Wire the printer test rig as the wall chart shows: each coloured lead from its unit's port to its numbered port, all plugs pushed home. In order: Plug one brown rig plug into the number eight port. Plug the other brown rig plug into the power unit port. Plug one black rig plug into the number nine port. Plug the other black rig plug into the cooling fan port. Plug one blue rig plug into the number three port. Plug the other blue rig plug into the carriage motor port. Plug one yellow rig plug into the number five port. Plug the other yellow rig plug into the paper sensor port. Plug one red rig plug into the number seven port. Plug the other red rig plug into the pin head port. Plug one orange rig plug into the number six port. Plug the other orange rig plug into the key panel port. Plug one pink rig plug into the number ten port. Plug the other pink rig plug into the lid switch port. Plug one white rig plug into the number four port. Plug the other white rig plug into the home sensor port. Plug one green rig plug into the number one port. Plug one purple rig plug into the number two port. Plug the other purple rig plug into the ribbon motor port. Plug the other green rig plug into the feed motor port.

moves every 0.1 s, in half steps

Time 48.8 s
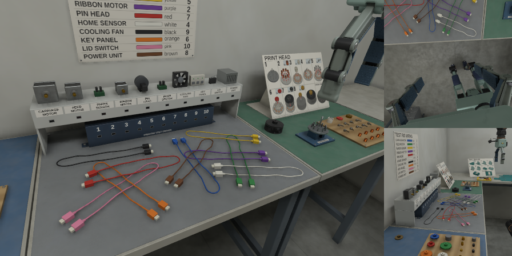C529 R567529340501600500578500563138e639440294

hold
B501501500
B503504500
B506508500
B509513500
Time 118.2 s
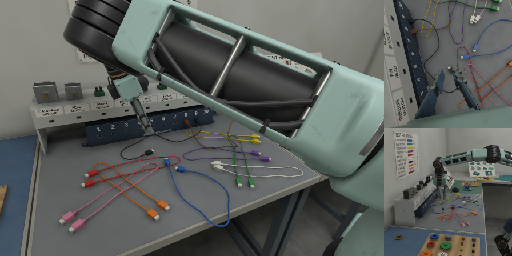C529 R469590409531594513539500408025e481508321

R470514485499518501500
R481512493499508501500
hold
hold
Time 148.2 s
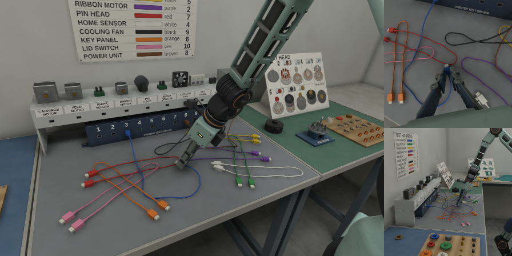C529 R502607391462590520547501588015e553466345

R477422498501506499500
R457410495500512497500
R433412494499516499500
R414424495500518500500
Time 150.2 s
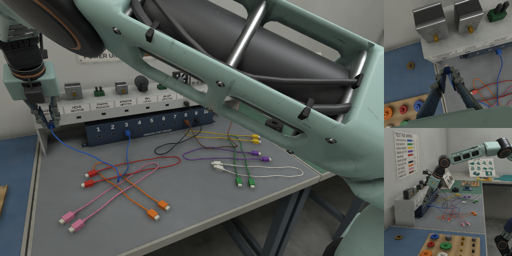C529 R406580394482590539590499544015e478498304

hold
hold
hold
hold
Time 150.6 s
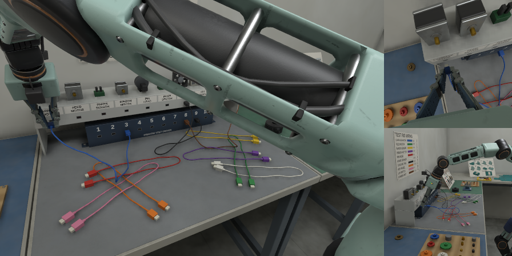C529 R405581395481590539590499544015e478499306

hold
R497498506
R493500513
R495504514
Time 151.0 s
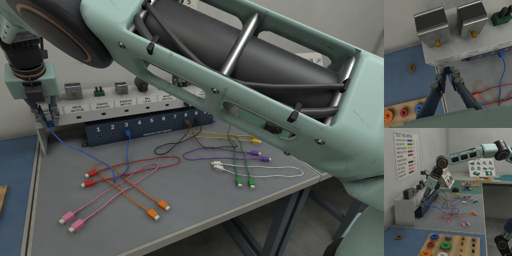C529 R404581396482590539590499544015e478501307

R496506513
R495502509
R495502509
R495502511
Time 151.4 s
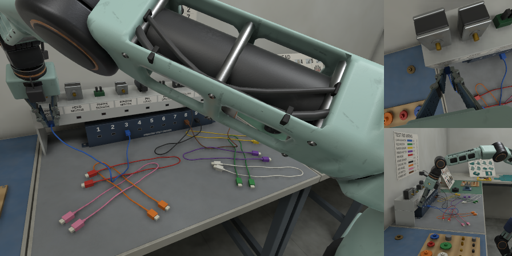C529 R403581398482591538590499545015e478503310

R492502517
R491504521
R488504524
R486504526
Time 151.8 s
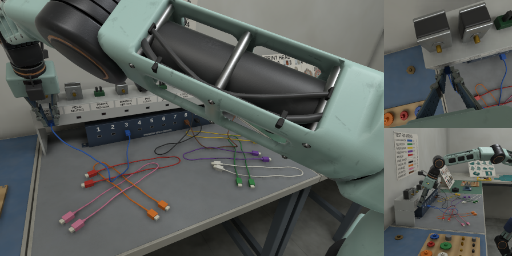C529 R403581399483591537590499544015e479507314

R489504523
hold
R493504516
R496502510
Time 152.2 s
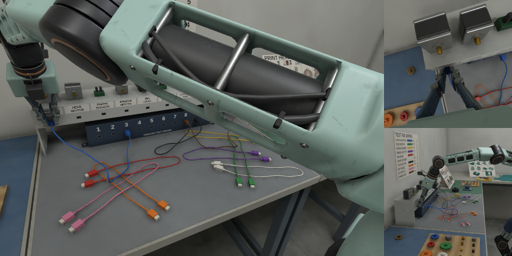C529 R403581400482591537590499544015e479507315

R500502503
R503500497
R504500496
hold
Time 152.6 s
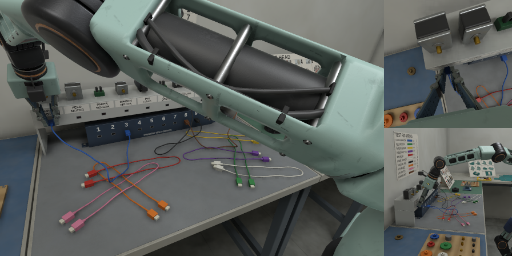C529 R403582400481590539589500545015e478504312

hold
R504498496
hold
hold
R504498496499500499511
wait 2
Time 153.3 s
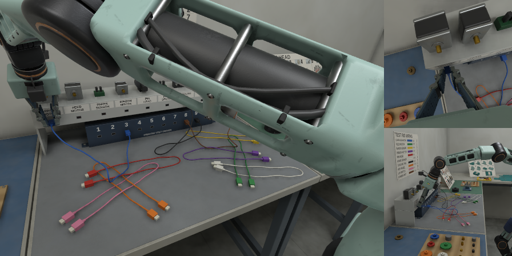C529 R403582399481590539589499545022e478504311

hold
R504494496
R511478488
R534466488
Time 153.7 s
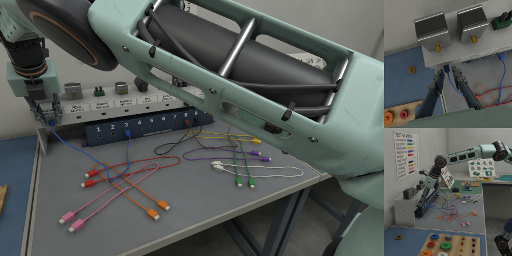C529 R404579398481590538589499545026e479501309

R566464494
R593470501500508500500
R609480508500522500500e522436460
R612490516499534499500e513460466
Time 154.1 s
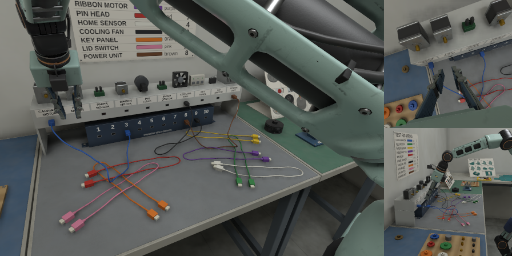C529 R423573398483590540592500538026e484485301

R612494522499544499500e505480474
R609496525499550499500
R608500523499552499500
R608502526500550497500
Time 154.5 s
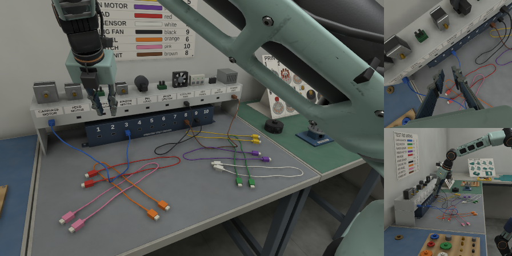C529 R447572402498590542600501504026e485481297

R609504527498550496500
R608506529497548497500
R610506530499548499500
R608506532500548500500e493520524
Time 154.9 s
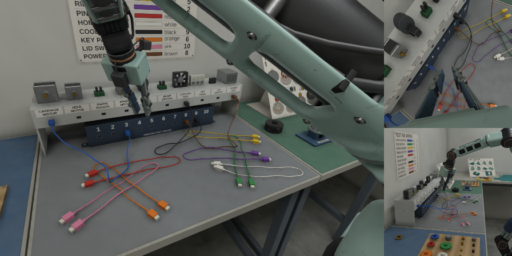C529 R471573408514591539595499467026e484482300

R607508530500548500500
R607510530499546499500
R611512532499546499500
R605512532499544501500
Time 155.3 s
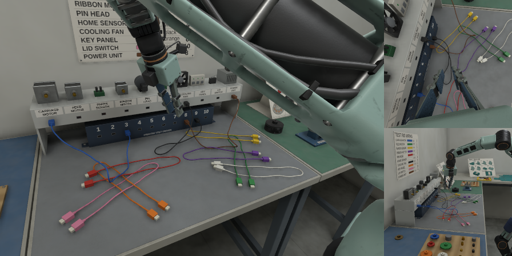C529 R495575415527591531577499436026e484487308

R607514533499544501500e510526556
R607514533500544500500
R608516535500544500500
R607518533500542500500
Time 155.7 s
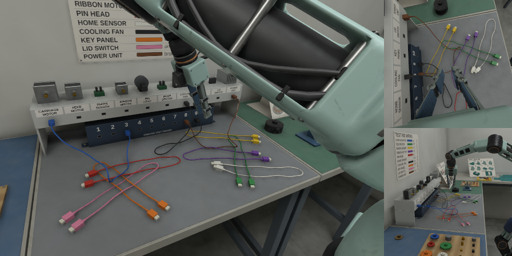C529 R519578421535592520551499414026e488492322

R610522533500544500500
R608524535500544500500
R608528535500542503500e545542580
R602532532500540503500
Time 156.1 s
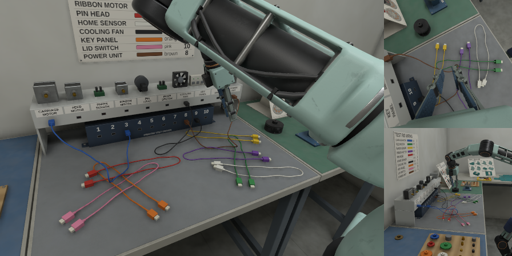C529 R543583429538592507520499402026e497500340

R595536531501538501500
R584542528501534501500
R567544523500526500500
R547540515501516499500
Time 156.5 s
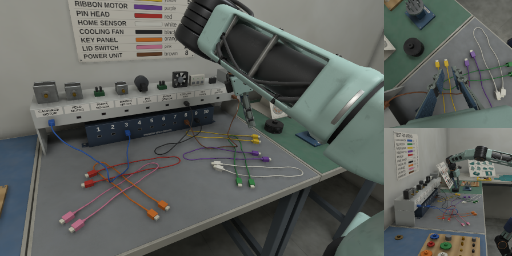C529 R562592434538592496494499400026e510510354

R526536508
R509526503
hold
R500500500500500500500
